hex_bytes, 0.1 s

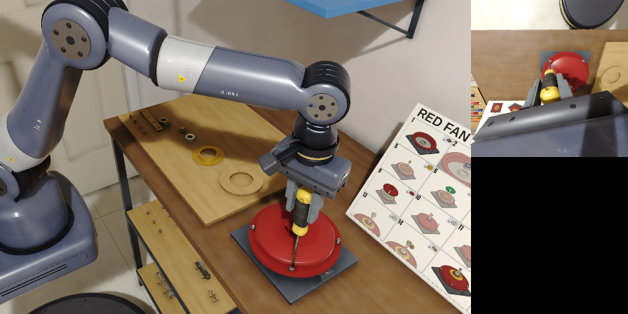R 129 497 494, 0 100 1, -77 0 63, 31. Base. Camera 715, 2 62 79, 100 -3 0

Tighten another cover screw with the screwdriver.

7FE7F88037FA802537CD5800800800
